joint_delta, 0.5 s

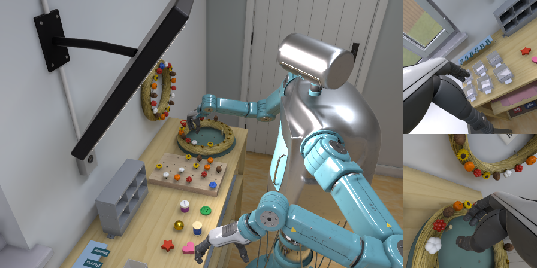R joints 18 38 -9 100 7 -89 61, 481 -446 86, 1 -1 -100, 62 -78 1, 34, tips 15 22 124, 24 70 125, 6 71 125. L joints -62 65 77 135 76 -69 22, 322 441 273, 0 0 -100, -100 0 0, 96, tips 15 12 123, 21 -106 124, 4 -106 125. Torso joints 382. Base. Camera 333 990 1026, 6 -83 -56, -100 -7 -1

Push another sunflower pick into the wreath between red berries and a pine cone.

R537407387538434466504501t500500500i500501500m500500500 L500500501500501500500500 B500500500
